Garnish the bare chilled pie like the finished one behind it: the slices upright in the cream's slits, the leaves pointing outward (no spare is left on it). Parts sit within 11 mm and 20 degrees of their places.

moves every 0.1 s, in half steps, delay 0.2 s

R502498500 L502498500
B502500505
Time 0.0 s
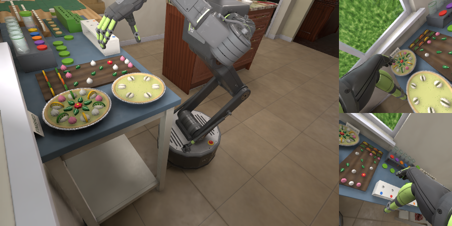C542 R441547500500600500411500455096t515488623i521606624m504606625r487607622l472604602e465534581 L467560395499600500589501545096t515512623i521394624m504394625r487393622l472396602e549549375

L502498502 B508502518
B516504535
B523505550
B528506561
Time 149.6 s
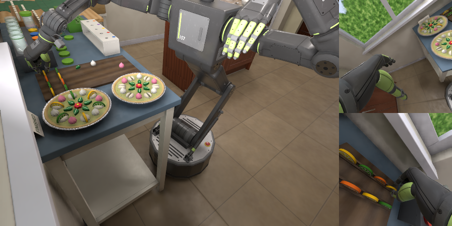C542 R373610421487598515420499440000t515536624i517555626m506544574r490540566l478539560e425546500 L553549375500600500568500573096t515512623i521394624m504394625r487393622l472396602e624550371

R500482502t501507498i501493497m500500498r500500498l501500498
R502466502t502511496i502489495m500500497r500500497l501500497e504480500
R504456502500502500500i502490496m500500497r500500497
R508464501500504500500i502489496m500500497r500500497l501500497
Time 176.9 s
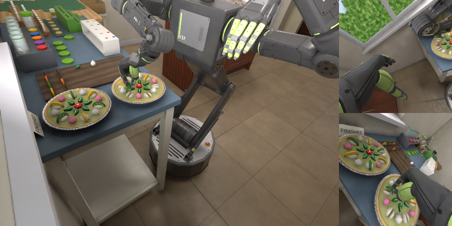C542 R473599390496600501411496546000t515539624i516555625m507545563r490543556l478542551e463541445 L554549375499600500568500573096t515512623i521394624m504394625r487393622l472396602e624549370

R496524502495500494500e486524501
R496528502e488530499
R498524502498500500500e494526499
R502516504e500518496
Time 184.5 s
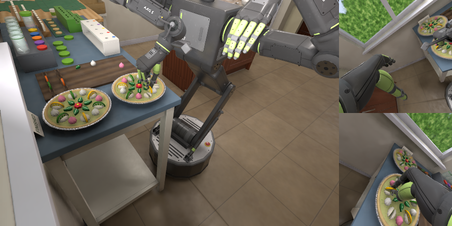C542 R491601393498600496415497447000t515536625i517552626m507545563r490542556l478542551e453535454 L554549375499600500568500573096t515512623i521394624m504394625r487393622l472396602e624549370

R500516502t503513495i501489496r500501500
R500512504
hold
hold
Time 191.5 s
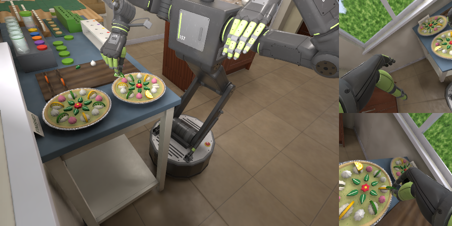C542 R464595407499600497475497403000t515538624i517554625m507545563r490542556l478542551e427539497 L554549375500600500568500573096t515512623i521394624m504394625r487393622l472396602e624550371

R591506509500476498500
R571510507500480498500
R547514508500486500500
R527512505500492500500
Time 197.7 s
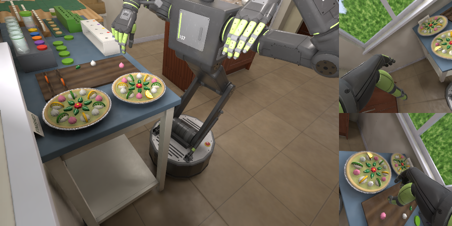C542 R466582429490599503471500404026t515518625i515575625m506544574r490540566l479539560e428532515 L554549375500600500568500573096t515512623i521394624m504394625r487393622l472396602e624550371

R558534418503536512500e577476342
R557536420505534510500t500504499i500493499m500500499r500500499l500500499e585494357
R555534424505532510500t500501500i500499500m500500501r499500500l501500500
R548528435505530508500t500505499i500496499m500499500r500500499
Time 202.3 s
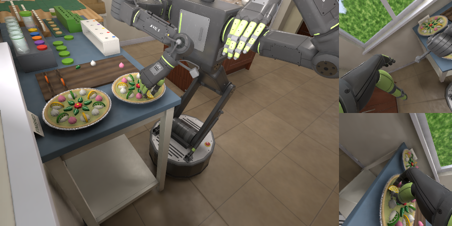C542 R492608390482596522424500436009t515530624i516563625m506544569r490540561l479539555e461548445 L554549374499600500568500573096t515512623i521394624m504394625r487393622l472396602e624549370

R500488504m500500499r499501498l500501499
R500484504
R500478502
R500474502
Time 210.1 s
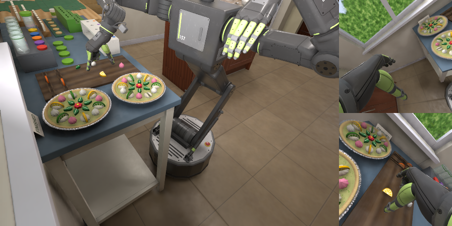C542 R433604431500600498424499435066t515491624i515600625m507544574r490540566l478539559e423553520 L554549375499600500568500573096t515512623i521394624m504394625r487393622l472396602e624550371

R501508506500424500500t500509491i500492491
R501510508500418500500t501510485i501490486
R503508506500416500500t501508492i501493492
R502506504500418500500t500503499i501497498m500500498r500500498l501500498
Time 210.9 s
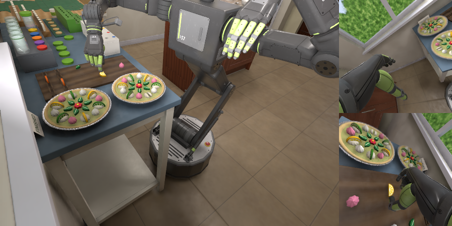C542 R434608433500600499523499403032t516514612i516579613m507544573r490540565l479539559e425558532 L554549375499600500568500573096t515512623i521394624m504394625r487393622l472396602e624550371

R502502504498464500500t500499499i500500497
R502500504500480500500
hold
R500498502500498500500i500500499
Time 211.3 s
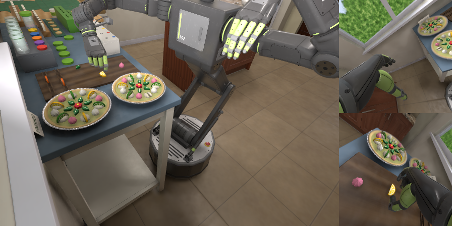C542 R434609433499600499556499417032t516515609i516579611m507544574r490540566l479539559e424559528 L553549375500600500568500573096t515512623i521394624m504394625r487393622l472396602e624550370

hold
hold
R500516500500506500500
R500534500500510500500
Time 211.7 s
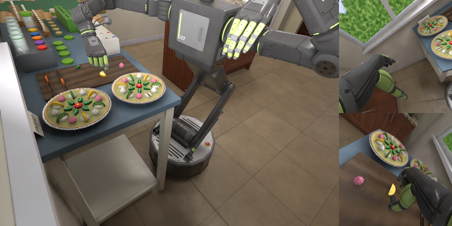C542 R434609433499600499558499419032t516515608i516579609m507544574r490540566l479539559e424559527 L553549375499600500568500573096t515512623i521394624m504394625r487393622l472396602e624550370

R500536502500508500500
R500526502t501504499i501495499
R500516502t501505498
R502510502
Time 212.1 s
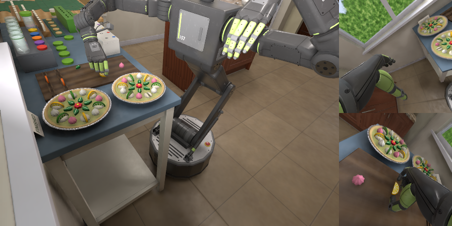C542 R434615433500600499554499416032t516515608i516579609m507544574r490540566l479539559e424561527 L553549375500600500568500573096t515512623i521394624m504394625r487393622l472396602e624550370

Rt500504499i500495499
Rt499500500i500499500
Rt500502500i501497499m500500499r500500499l500500499
Rt500503499i500497499m500500497r500500497l501500497
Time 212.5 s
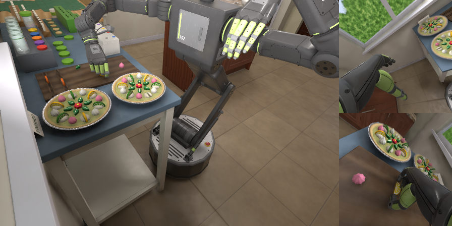C542 R434617433500600499554499416025t516519606i516574608m507544574r490540566l479539559e424562527 L554549375499600500568500573096t515512623i521394624m504394625r487393622l472396602e624550370

Rt501504499i501496499
R500496500i500496499m500500497r500500497
R500492500m500500497r500500497l500500498
R500490500m500500497l500500498
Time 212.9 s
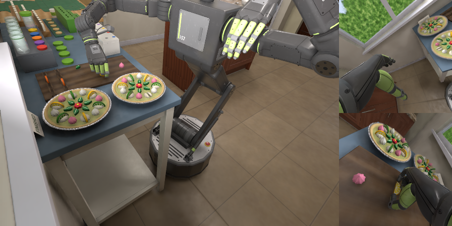C542 R434617433500600499554499416024t516520606i517574607m507544571r490540563l479539557e424562527 L554549375499600500568500573096t515512623i521394624m504394625r487393622l472396602e624550370

R500488500m500500497r500500497l500500498
R500484502
R500482502t500504499i501495499m500500497r500501498l500501498
R500480502
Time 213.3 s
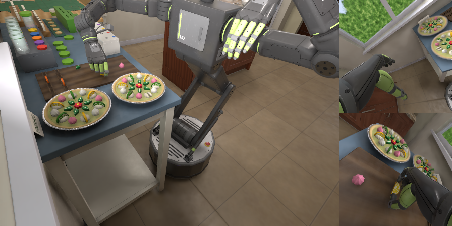C542 R434615433500600499554499416024t517520606i517573607m507544568r490540560l479539554e424562527 L553549375500600500568500573096t515512623i521394624m504394625r487393622l472396602e624550370

R500478502
R500472500t500504499m500501499r500501499l500501499e500486500
R502468500e500484500
R502478502e500488500 Le504498504
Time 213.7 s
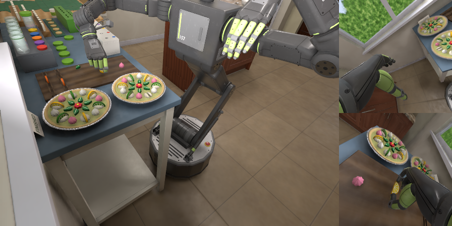C542 R434611433500600499554499416023t517520606i517573608m507544565r490541559l478540553e424561528 L553549375500600500568500573096t515512623i521394624m504394625r487393622l472396602e624550370

R500492502r499501499
hold
hold
hold
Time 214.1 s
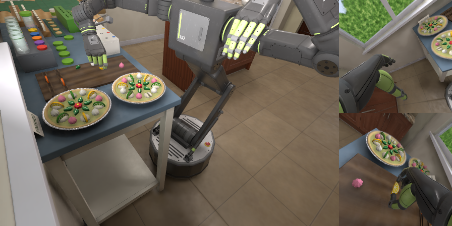C542 R434608433500600499554499416024t517520607i517573608m507545565r490542558l478541552e424558528 L554549375500600500568500573096t515512623i521394624m504394625r487393622l472396602e625549371

R507470487500498500500
R513436471500496500500
R520400454502492500500
R523380444502490500500e499450428
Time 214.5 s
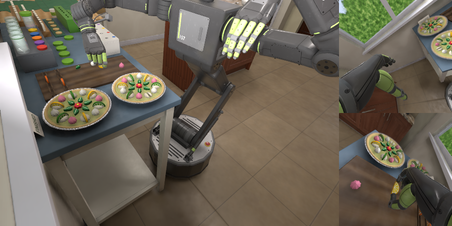C542 R434603431500600499555499416024t517520607i517573608m507545565r490542557l478541552e424558526 L553549375500600500568500573096t515512623i521394624m504394625r487393622l472396602e625549371

R521392450502492500500e504448435
R517420466500494500500
R509458485
R502486498500500500500
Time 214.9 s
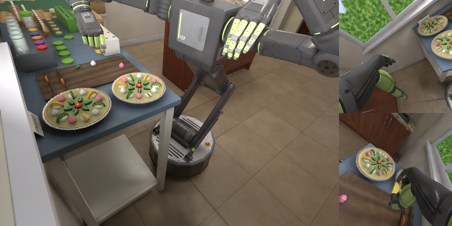C542 R439581420500600500560500420024t517520607i517573608m507545565r490542557l478541552e423548513 L554549374499600500568500573096t515512623i521394624m504394625r487393622l472396602e625549371

hold
hold
hold
hold
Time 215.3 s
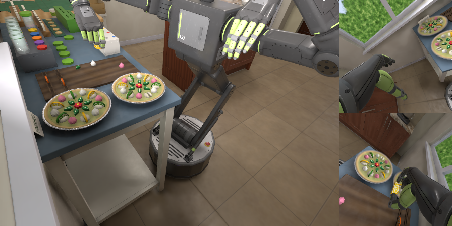C542 R439577419500600500560500420024t517520607i517573608m507545565r490542557l478541552e424546510 L553549375500600500568500573096t515512623i521394624m504394625r487393622l472396602e625549371

hold
R500500504
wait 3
B497498500
B489493500
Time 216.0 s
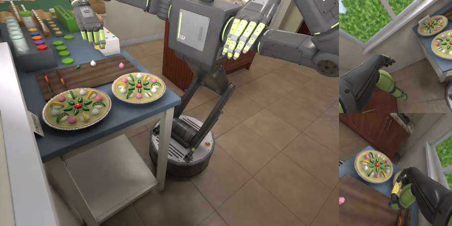C542 R439578419500600500560500420024t517520607i517573608m507545565r490542557l478541552e424546510 L553549375500600500568500573096t515512623i521394624m504394625r487393622l472396602e625549371

B478486500
B466480500
B457474500
B451470500
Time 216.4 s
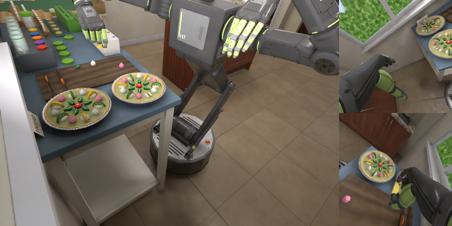C542 R441578425500600501560501420024t517520607i517573608m507545565r490542557l478541552e425546516 L555550381500600501568500573096t515512623i521394624m504394625r487393622l472396602e626549377

B449468500
B449469500
B452471500
B457474500
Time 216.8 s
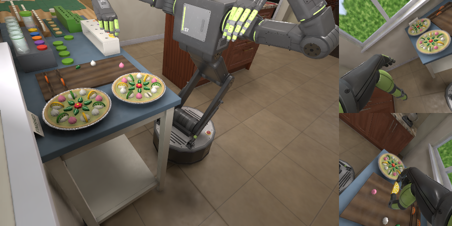C542 R446577452500600500560500420024t517520607i517573608m507545565r490542557l478541552e430546540 L560549408499600500568501573096t515512623i521394624m504394625r487393622l472396602e631549400

B465478500
B475485500
B487492500
hold
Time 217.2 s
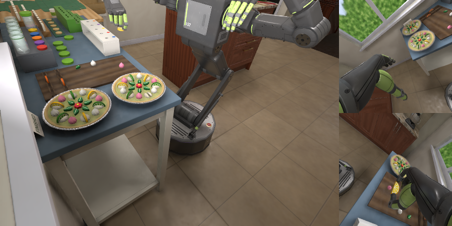C542 R451577473500600500560500420024t517520607i517573608m507545565r490542557l478541552e434546561 L565549428499600500568501573096t515512623i521394624m504394625r487393622l472396602e636549422

hold
hold
hold
hold
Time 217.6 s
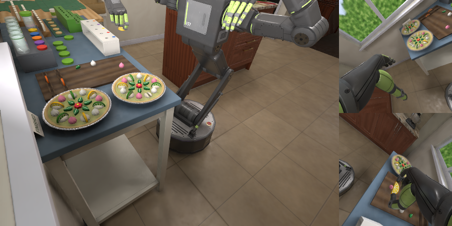C542 R450578473500600500560500420024t517520607i517573608m507545565r490542557l478541552e435546564 L565549429500600500568500573096t515512623i521394624m504394625r487393622l472396602e636549426

hold
hold
hold
hold
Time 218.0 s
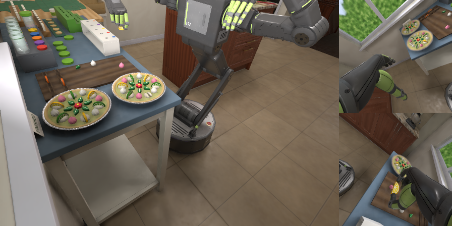C542 R451577474500600500560500420024t517520607i517573608m507545565r490542557l478541552e435546565 L565549430499600500568500573096t515512623i521394624m504394625r487393622l472396602e636549426

hold
R502498504496500504500
R502500504493500509500
R502502504489500513500
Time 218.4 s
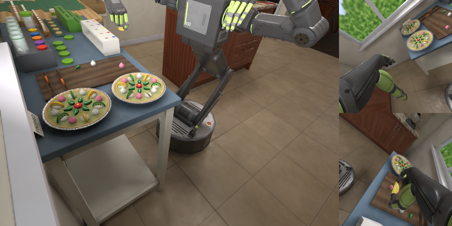C542 R451578474500600500560500420024t517520607i517573608m507545565r490542557l478541552e435546565 L565549429500600500568500573096t515512623i521394624m504394625r487393622l472396602e636549426

R504506504484500520500
R504508504479500528500
R506512503475498535500
R508514503470498541500
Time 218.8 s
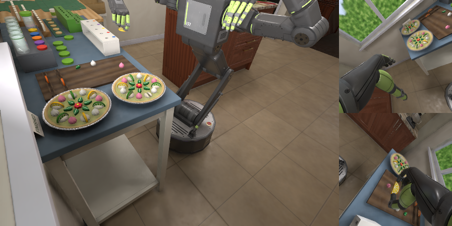C542 R451579474487599490560500420024t517520607i517573608m507545565r490542557l478541552e435546569 L565549429500600500568500573096t515512623i521394624m504394625r487393622l472396602e636549426

R507516505466500545500
R507518505464500548500e504508542
R506520503465498550500
R506520501463498550500
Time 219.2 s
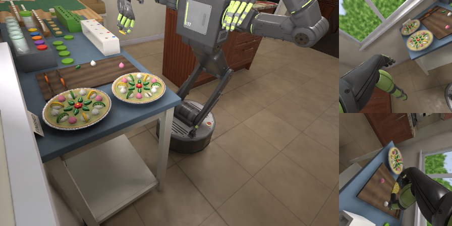C542 R451582473457585469560502420024t517520607i517573608m507545565r490542557l478541552e435548577 L565549429499600500568500573096t515512623i521394624m504394625r487393622l472396602e636549426

R504520502463498550500e498554520
R502516502464498548500e499566510
R500512502466498547500e501562508 Le500500500
R500506500468498545500e503552506
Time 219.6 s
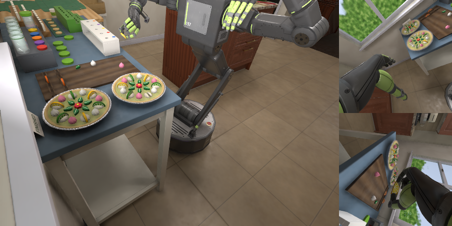C542 R452586473432553449561503421024t517520607i517573608m507545565r490542557l478541552e436555583 L565549429500600500568500573096t515512623i521394624m504394625r487393622l472396602e636549426

R500502500470498539500
R500500502475500533500
R500502502481500528500
R500500500486498519500
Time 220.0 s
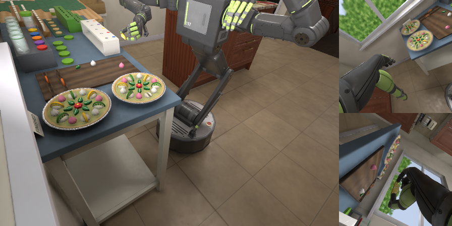C542 R452586473421518441561504421024t517520607i517573608m507545565r490542557l478541552e436567585 L565549429499600500568500573096t515512623i521394624m504394625r487393622l472396602e636549426

R498502500491500511500
R498520502495500507500
R500542502
R500558500
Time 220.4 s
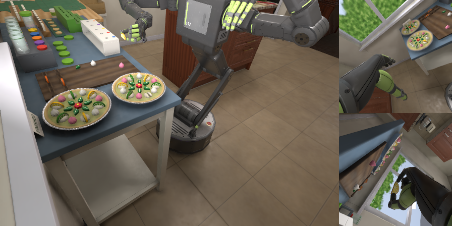C542 R452587473420502440560504420024t517520607i517573608m507545565r490542557l478541552e437573586 L565549429499600500568500573096t515512623i521394624m504394625r487393622l472396602e636549426

R500564500
R500554502e504522498
R500540502
R498524500
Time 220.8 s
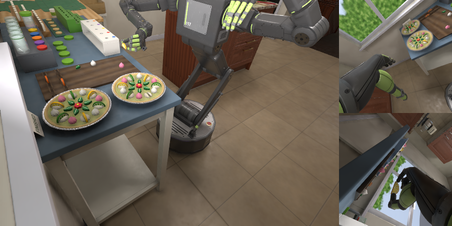C542 R452600473420502440560504420024t517520607i517573608m507545565r490542557l478541552e438579586 L565549429499600500568500573096t515512623i521394624m504394625r487393622l472396602e636549426

R500512500
R500504502
R500502502
hold
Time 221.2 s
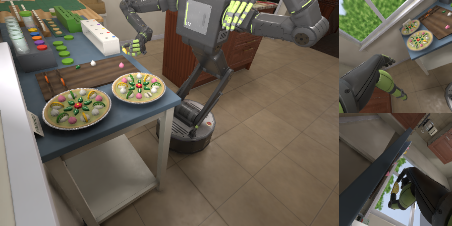C542 R452605473420501440560504420024t517520607i517573608m507545565r490542557l478541552e439582585 L565549429499600500568500573096t515512623i521394624m504394625r487393622l472396602e636549426

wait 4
R500496500
hold
hold
hold
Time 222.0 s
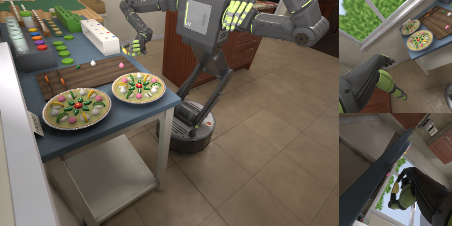C542 R452605473420501440560504420024t517520607i517573608m507545565r490542557l478541552e439582585 L565549429499600500568500573096t515512623i521394624m504394625r487393622l472396602e636549426

R502512504492500501500
R505524506486500501500
R505530506488500501500
R500530504
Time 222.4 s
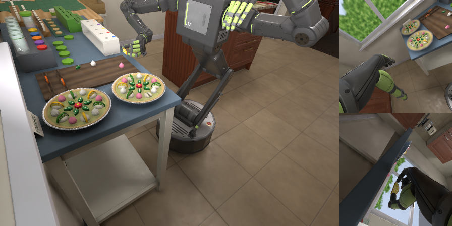C542 R452607473420499440560502420024t517520607i517573608m507545565r490542557l478541552e439583585 L565549429499600500568500573096t515512623i521394624m504394625r487393622l472396602e636549426

R500526502
R500520500
R500512500
R500508502
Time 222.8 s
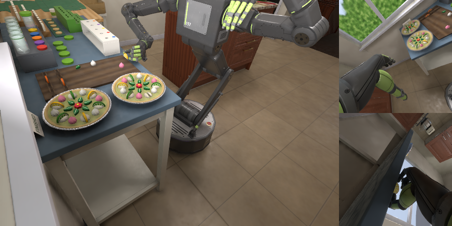C542 R453613473420496440560499420024t517520607i517573608m507545565r490542557l478541552e441588585 L565549429499600500568500573096t515512623i521394624m504394625r487393622l472396602e636549426

hold
R500502502
hold
hold
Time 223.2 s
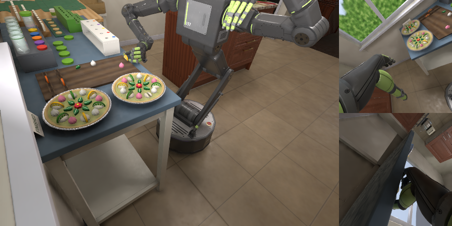C542 R453614473420496440560499420024t517520607i517573608m507545565r490542557l478541552e441589585 L565549429499600500568500573096t515512623i521394624m504394625r487393622l472396602e636549426

Rt500503499i500497500
R498498500t500502499m500499502r500500501l501500501
Rr500500502l501499502
Rm500499503r500499502
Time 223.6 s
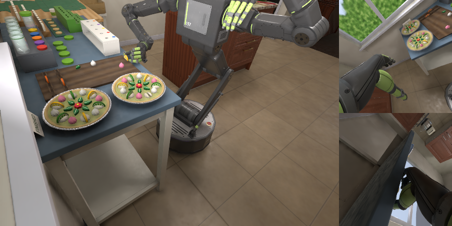C542 R453615473420497440560499420023t516521606i517573608m507545565r490542557l478541552e441589585 L565549429499600500568500573096t515512623i521394624m504394625r487393622l472396602e636549426

Ri500498499m500500501l500500501
Rt500501500i500499500m500500499r500500499l500501499
Rt500499500i500501500
Rt499497500i500503500
Rt498496501i499504500
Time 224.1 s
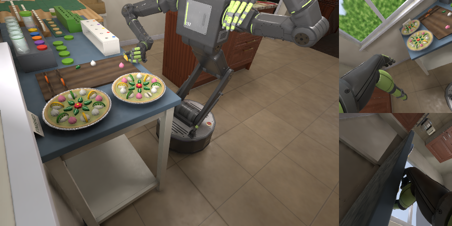C542 R453615473420497440560499420023t516521606i516573608m507544567r490541559l478541554e441589585 L565549429499600500568500573096t515512623i521394624m504394625r487393622l472396602e636549426

Rt500497500m500500501l500500501
Rt500495502i499505502m500500504r500500502l501498503
Rt500494505i499506505m500500506r500500504l500499504
Rm500500506l500500503
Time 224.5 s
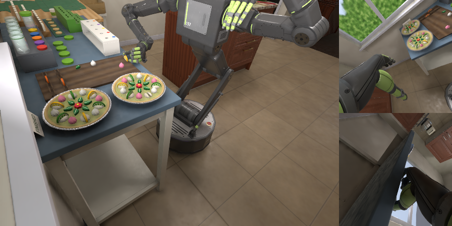C542 R453615473420496440560499420028t515517607i516577609m507544566r490542558l478541553e441589585 L565549429499600500568500573096t515512623i521394624m504394625r487393622l472396602e636549426

Rm500500504r500500503l500500503
Rm500500503r500500502
Rt500500501r500500502
Rl501500501
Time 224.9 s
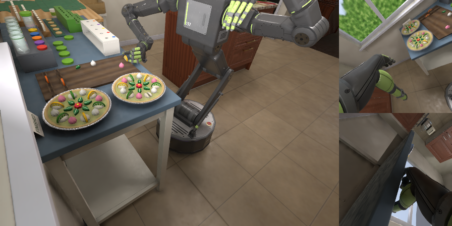C542 R453615473420496440560499420037t515511612i515583613m507544573r490542563l478540557e441589585 L565549429499600500568500573096t515512623i521394624m504394625r487393622l472396602e636549426

Rr500499501
Rr500499501
Rl500499501
R500496502r500499501
R502492502
R509486507
R515478513
R511458511
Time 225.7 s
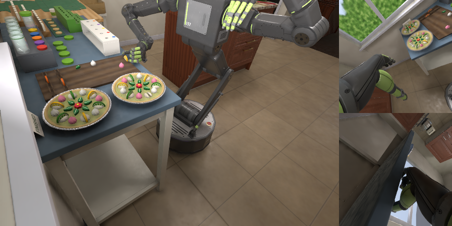C542 R453614473420497440560499420037t515512613i515583613m507544574r490540566l478539560e441589585 L565549429499600500568500573096t515512623i521394624m504394625r487393622l472396602e636549426

R504438504e488468505
R500422502e488458499
R500418500502500498500
R498446500505500493500
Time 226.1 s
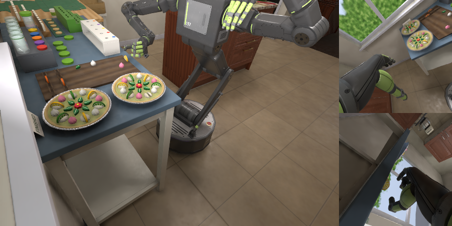C542 R455605475420496440560499420037t515512613i515583613m507544574r490540566l478539560e440585586 L565549430499600500568500573096t515512623i521394624m504394625r487393622l472396602e636549426

R496478498509500489500
R494488497516500478500
R491486495525500467500
R491486493531500463500e487434491
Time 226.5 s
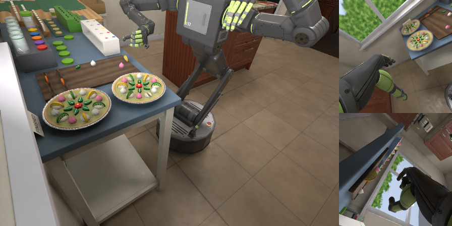C542 R455594475420502440560499420037t515512613i515583614m507544574r490540566l478539560e438578587 L565549430499600500568500573096t515512623i521394624m504394625r487393622l472396602e636549426

R489486493532500459500
R487486493534500455500
R487486493536500454500
R489486491536500454500
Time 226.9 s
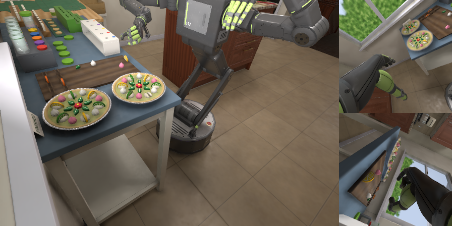C542 R453592473425535443560500420037t515512613i515583614m507544574r490540566l478539560e436566585 L565549429499600500568500573096t515512623i521394624m504394625r487393622l472396602e636549426

R489486491536500454500
R487486489536500452500
R487484489536502452500e496488456
R485484489539500450500e495500444
